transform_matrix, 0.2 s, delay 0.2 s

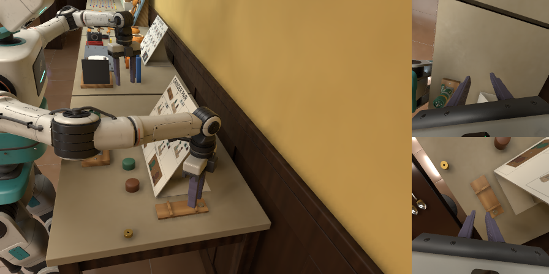R 556 -379 83, -1 1 -100, 63 78 0, 30. L 420 300 183, 0 0 -100, 92 38 0, 58. Base. Camera 320 -1003 693, 31 80 -51, 95 -30 11
right matrix: -0.777 0.630 -0.012 0.556 0.630 0.777 0.007 -0.379 0.014 -0.001 -1.000 0.083; gripper: 0.030
left matrix: -0.384 0.923 0.002 0.420 0.923 0.384 -0.001 0.300 -0.001 0.001 -1.000 0.183; gripper: 0.058
base: 0.000 0.000 0.000

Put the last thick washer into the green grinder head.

right matrix: -0.904 0.427 0.002 0.599 0.427 0.904 -0.005 -0.345 -0.004 -0.004 -1.000 0.046
left matrix: -0.384 0.923 0.000 0.420 0.923 0.384 -0.002 0.300 -0.002 0.000 -1.000 0.183
